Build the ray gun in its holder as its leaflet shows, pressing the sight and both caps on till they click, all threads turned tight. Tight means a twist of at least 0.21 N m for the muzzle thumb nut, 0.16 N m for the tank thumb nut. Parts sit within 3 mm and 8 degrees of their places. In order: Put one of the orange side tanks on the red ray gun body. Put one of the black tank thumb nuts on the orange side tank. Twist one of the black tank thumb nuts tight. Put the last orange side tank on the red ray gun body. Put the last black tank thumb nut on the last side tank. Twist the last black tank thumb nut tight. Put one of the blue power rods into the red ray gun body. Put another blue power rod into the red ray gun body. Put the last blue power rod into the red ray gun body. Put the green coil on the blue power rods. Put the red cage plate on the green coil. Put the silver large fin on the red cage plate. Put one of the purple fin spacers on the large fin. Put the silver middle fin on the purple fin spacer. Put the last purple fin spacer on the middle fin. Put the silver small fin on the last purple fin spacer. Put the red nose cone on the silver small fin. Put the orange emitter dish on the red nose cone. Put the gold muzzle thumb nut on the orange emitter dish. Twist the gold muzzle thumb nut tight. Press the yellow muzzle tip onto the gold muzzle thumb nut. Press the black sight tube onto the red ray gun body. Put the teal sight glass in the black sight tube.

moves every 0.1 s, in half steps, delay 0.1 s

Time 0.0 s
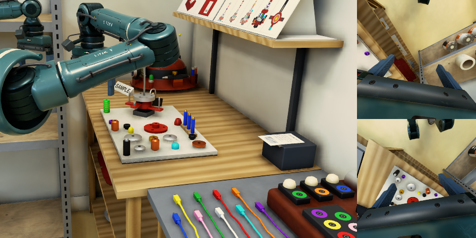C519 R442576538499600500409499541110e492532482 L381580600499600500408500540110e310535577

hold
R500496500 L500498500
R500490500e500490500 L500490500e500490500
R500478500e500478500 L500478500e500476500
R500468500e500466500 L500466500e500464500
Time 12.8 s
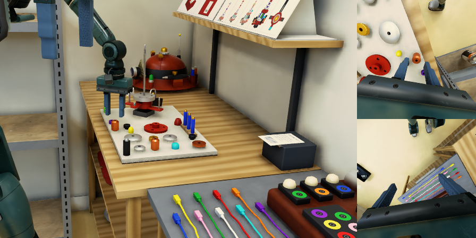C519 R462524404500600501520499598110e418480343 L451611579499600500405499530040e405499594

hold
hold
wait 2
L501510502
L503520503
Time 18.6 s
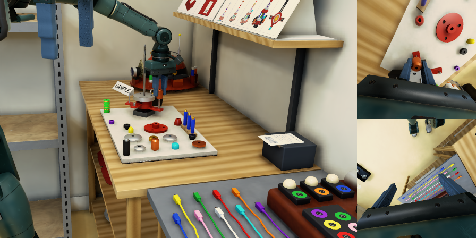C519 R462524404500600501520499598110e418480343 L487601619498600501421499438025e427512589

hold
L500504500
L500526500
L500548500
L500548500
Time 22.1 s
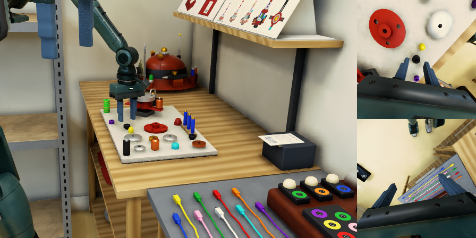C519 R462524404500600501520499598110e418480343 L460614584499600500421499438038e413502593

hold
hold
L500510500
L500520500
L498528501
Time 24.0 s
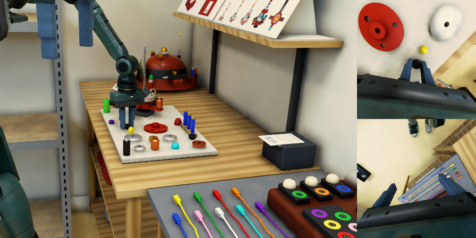C519 R462524404500600501520499598110e418480343 L460621584499600500421499439023e417506593

L506472508500498500500
L518462524500494500500
L530458546500490500500
L543454565500486500500
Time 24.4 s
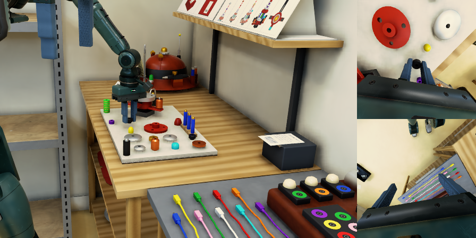C519 R462524404500600501520499598110e418480343 L464614589499600500424499435023e414503593

L552448579500484500500
L556446584500482500500
L556446584502482499500
L554450578502484499500
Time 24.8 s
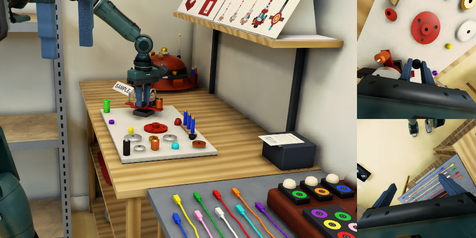C519 R462524404500600501520499598110e418480343 L475603606499600500432499426023e416504593

L547456570500484500500
L537470555500488500500
L526484538502492499500
L515502521
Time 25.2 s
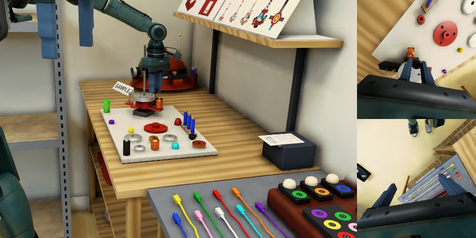C519 R462524404500600501520499598110e418480343 L484596617499600500439499421023e422508591

L506514511501498502500
L501514504
hold
hold
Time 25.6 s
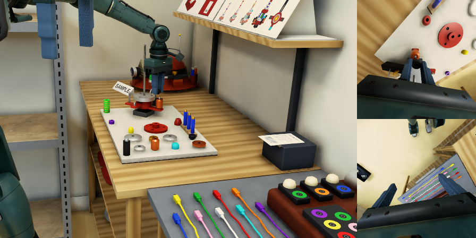C519 R462524404500600501520499598110e418480343 L485599619498600501440499420023e424510591

hold
hold
L506502501
L511504501
L511508501
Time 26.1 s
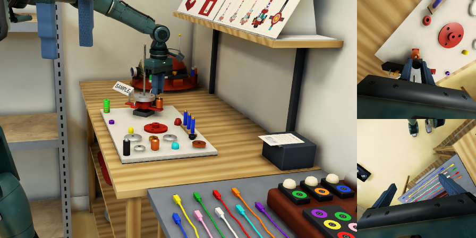C519 R462524404500600501520499598110e418480343 L486599619498600500440499420023e425511590

L507510502
L503512500
L500512500
L499514498
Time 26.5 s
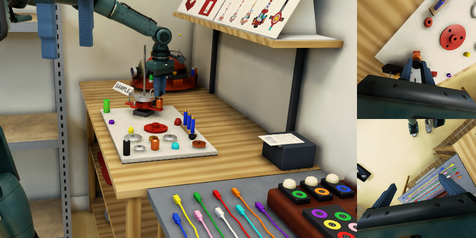C519 R462524404500600501520499598110e418480343 L487601619498600501440499420023e427513589

L500512500
L500508500
hold
hold
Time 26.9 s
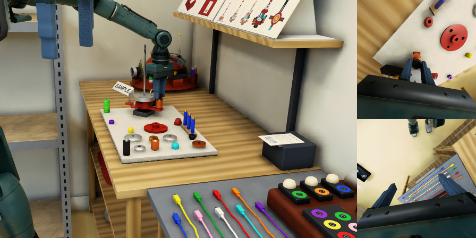C519 R462524404500600501520499598110e418480343 L487603619498600501440500420023e427513589

L500500500499540498500
L500500500499580498500
L500502500500598500500
L501502502500600500500
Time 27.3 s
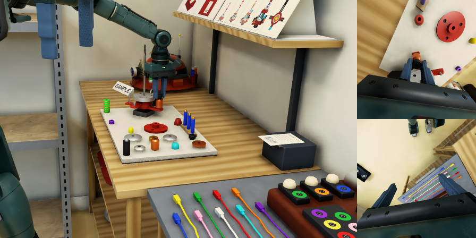C519 R462524404500600501520499598110e418480343 L487603619499600500411499454023e427513589

L500500500500600500500
L500500500500600500500
L500500500500600500500
L500500500500602500500
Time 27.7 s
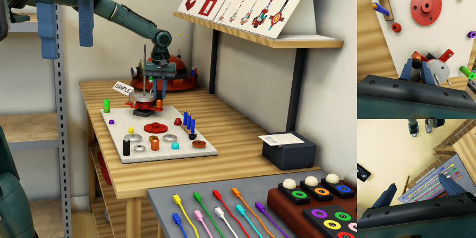C519 R462524404500600501520499598110e418480343 L487603619499600501403498524023e427514589

L500500500500602500500
L498500501500600500500
L498500501500600500500
L498500501500600500500
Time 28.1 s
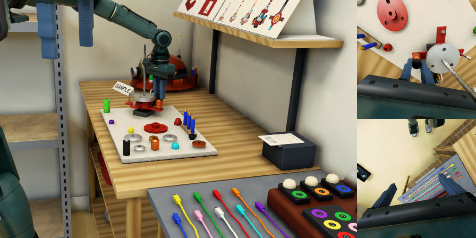C519 R462524404500600501520499598110e418480343 L487603619499600501444499583023e426514589

L501500502500600500500
L500500500500594500500
L500500500500560500500
L498500501500524500500
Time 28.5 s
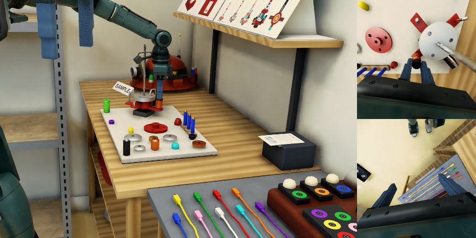C519 R462524404500600501520499598110e418480343 L487603619499600500501500600023e426514589

hold
hold
L500500500500500500510
L500500500500500500509
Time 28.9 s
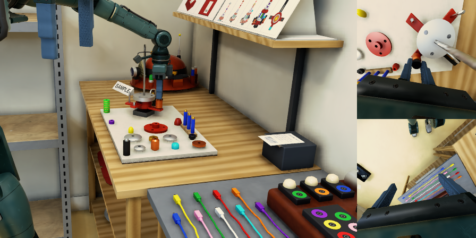C519 R462524404500600501520499598110e418480343 L487603619499600500504500600025e426514589

hold
L500500500
L500500500500492500500
L500502500500456500500
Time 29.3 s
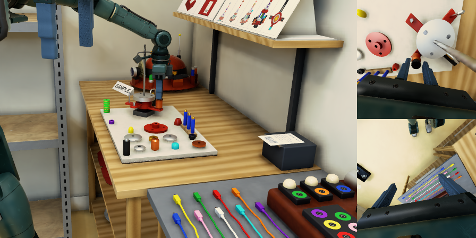C519 R462524404500600501520499598110e418480343 L486603619499600500502500600032e426514589

L500502500500416500500
L500500500500396500500e503494500
L500500500500392500500
L500498500500390500500
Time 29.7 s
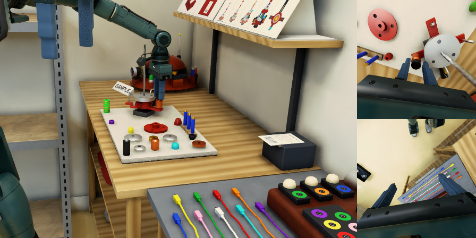C519 R462524404500600501520499598110e418480343 L487603619499600501439499579032e427514589

L500500500500392500500
L500500500500392500500
L500502500500390500500
L500502500500392500500
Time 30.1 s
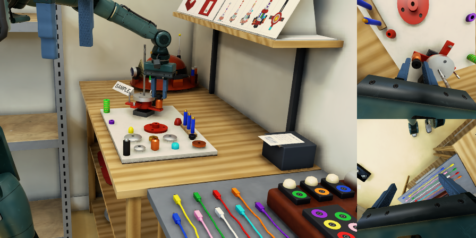C519 R462524404500600501520499598110e418480343 L486603619499600501401499513032e427514589

L500500500500390500500
L500498500500392500500
L500500500500390500500
L500500500500390500500
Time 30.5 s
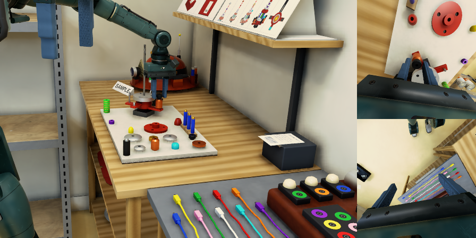C519 R462524404500600501520499598110e418480343 L486603619499600501421499439032e427514589

L502500499500392500500
L500500500500392500500
L500500500500398500500
L500500500500434500500
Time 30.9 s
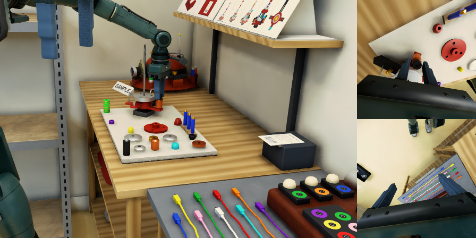C519 R462524404500600501520499598110e418480343 L486603619499600500485500401032e427514589

hold
hold
L500500500500500500483
hold
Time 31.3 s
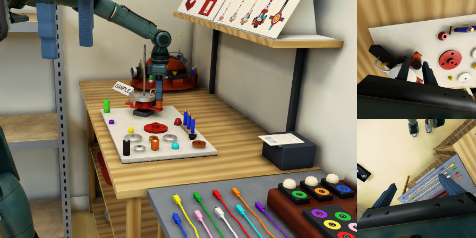C519 R462524404500600501520499598110e418480343 L486603619499600500497500400031e427514589

hold
hold
L500500500500508500500
L500500500500544500500e502490499
